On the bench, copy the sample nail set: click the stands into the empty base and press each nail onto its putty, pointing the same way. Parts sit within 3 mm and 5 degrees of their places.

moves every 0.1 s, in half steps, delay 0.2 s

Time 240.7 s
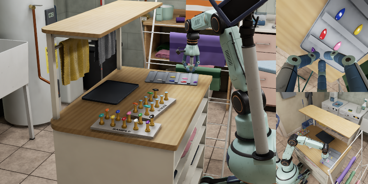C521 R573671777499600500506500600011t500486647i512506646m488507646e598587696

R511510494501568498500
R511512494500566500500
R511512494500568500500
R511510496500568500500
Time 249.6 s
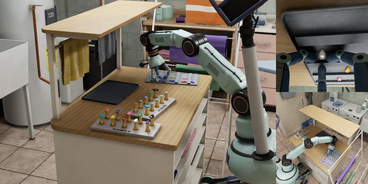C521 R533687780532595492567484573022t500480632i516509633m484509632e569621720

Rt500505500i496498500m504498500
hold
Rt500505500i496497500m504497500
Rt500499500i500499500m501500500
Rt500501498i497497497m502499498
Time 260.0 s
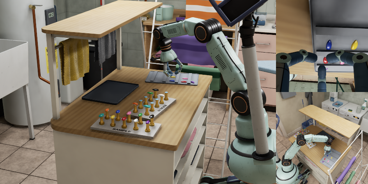C521 R548677775528596498558485580022t500480633i516509633m483510633e581600706

R514514558498490495500
R511512546
R507510534
R504506517
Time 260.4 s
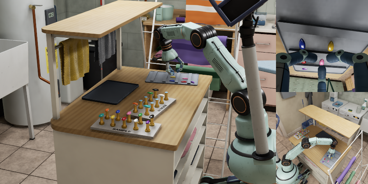C521 R552680790532595498551485585022t500480633i516509633m483510633e579611718

hold
hold
hold
R499510502
R499522502500502500500
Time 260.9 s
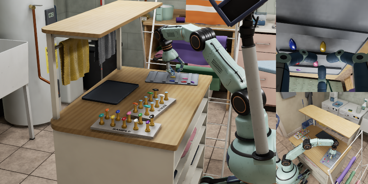C521 R553681793532595498551484585022t500480633i516509633m483510633e579614722

R501524503
R501520503500502500500
R500516500
R500512500
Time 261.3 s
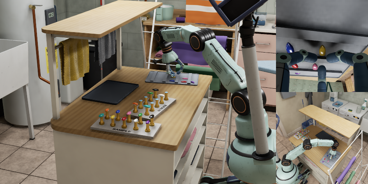C521 R553685794532595498551484584022t500480633i516509633m483510633e578615722

R500506500
hold
Ri501501500
hold
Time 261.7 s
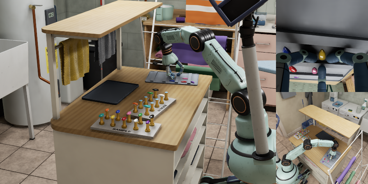C521 R553687794532595498552484584022t500481632i516509632m483510633e578616723

Rt500505500i496498500m504498500
hold
Rm504498500
Rt500499500i500499500m501500500
Rt500501498i497497497m503498498
hold
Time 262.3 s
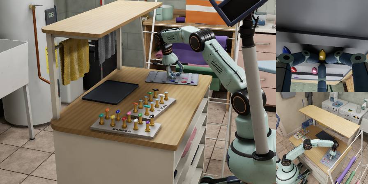C521 R553687794532595498552484584016t500484633i513509633m486508633e578616723

Rt500503499
Rt500503499m501499500
Ri498496499m500500501
Rt500502499i499496499m501500500
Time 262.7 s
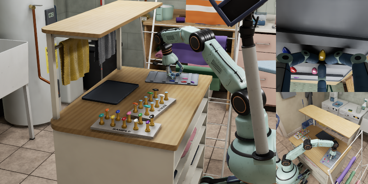C521 R553687794532595498552484584014t500484632i512509632m488507631e578616723

R500500500
R500496500
R500490500
R500484500
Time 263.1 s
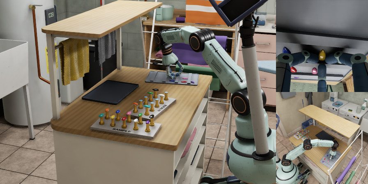C521 R553687794532595498552484584013t500484632i513509633m489507631e578616723

R499480497
R493476480500502500500
R487472455
R479470428500506500500
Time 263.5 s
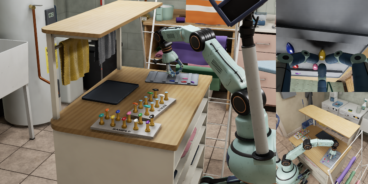C521 R553684793532595498552484584013t500484632i513508633m489507631e578615722

R475474411500512500500
R473476401500514500500
R472478399500512500500
R472482399500512500500
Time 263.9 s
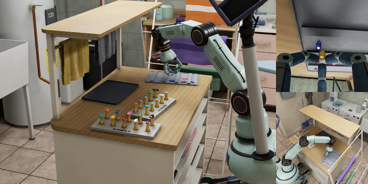C521 R548678776532595496557484580013t500484632i513508633m489507631e579606712

R471484396499512502500
R471484396497510501500i498496498
R471486396498510499500
R472488399498510499500t500503498
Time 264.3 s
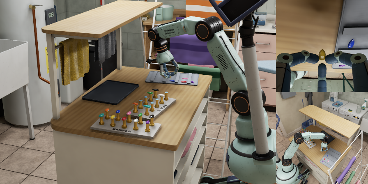C521 R543674757531595495563483576013t500484632i513508633m489507631e581596698

R472488399497508501500
R470488398497508501500
R471490396500510500500
R472492399500510500500
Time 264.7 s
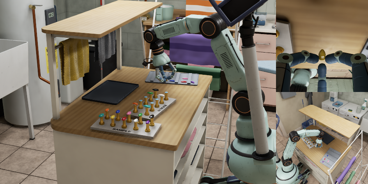C521 R536671730530595492569484571013t500484632i513508633m489507631e584590687

R472492399497510501500
R470492398497510501500
R469492395498510499500
R469494395498510499500
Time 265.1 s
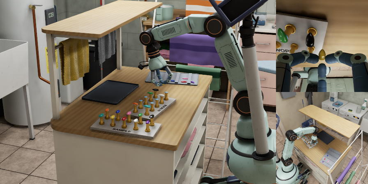C521 R530669708530595490574484566013t500484632i513508633m489507631e587587680

R472496399498510499500
R473498401498512499500
R472500407497512501500
R476502420497510501500
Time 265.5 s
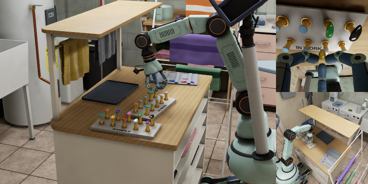C521 R524668687530595488577483561013t500484632i513508633m489507631e587586675

R482502436500508500500
R486506451t500502499
R489508465497502501500i499496498m499500500
R495506482
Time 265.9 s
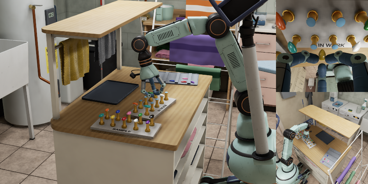C521 R519668668529595486582483555013t500484632i513508633m489507631e585587672

hold
R500500500i498497498
hold
hold
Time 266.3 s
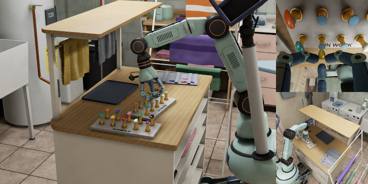C521 R518669665529595485582484554014t500484633i514508633m488507631e584587671

R500510500500504500500
R502520501500506500500
R500522500500504500500
R501518498501504498500
R501512498
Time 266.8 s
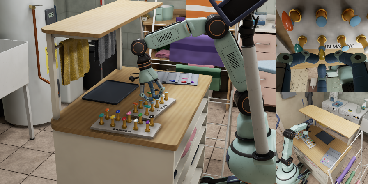C521 R518671665528595484584484553014t500484633i514508633m488507631e584588671

R500508500
R500508500
R500508500
hold
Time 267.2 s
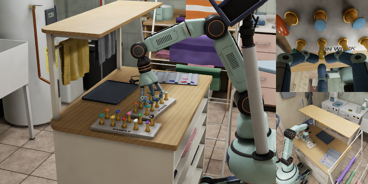C521 R518674664529594484584483551014t500484633i514508633m488507631e583588671

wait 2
Rt500501500i499498499
Rt500500501i499500500
Rt500498500i502501500m498501500
Rt500497500i503502500m497502500
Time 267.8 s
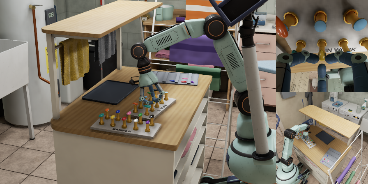C521 R518675664528594484584483551014t500484632i514508632m488507631e582588671

hold
Ri502501500m497502501
R500496500
R500490500m498501501
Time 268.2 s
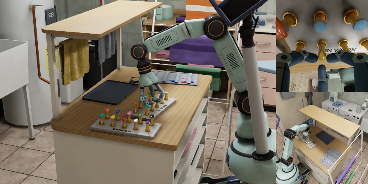C521 R518675664529594484584483551020t500481633i516510632m486508631e582588671

R500482500
R500476500
R500480500
hold
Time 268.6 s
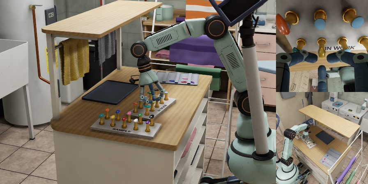C521 R518673664529594484584483551022t500481632i517510632m484509632e583588671

hold
hold
R495500502506500511500t500505500i496497500m504498501
R491502505512500523500
R491502505515500526500t500505500
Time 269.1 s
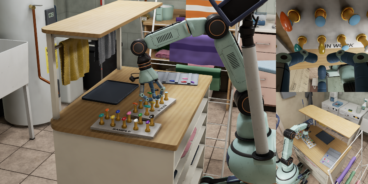C521 R518671664529594484584483551022t500481632i517510632m484509632e584588671

R491504505514500523500t500504500i496498500m505497500
R494508504509500515500t500504500i496498500
R497514501t500501499i497499499m503498498
R500514500t500502500i498499500m502499499
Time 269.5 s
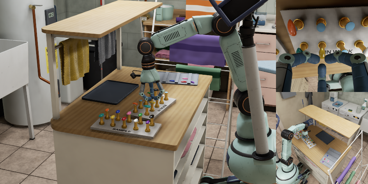C521 R516672666512599493586493550012t500487632i513507632m488507633e591584670

R500512500t500501499i498498498m503498498
R500510500t500499500i501500500m499500500
R500510500t500501499i497498499m502499499
R502508501t500503499i495497498m504498498
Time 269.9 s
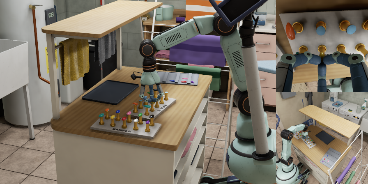C521 R516674666509599494587495550005t500489632i509506632m491505632e591584670

R502508501t500504499i494497497m506497497
R500508500
hold
Rt500502500i497498499m503498498
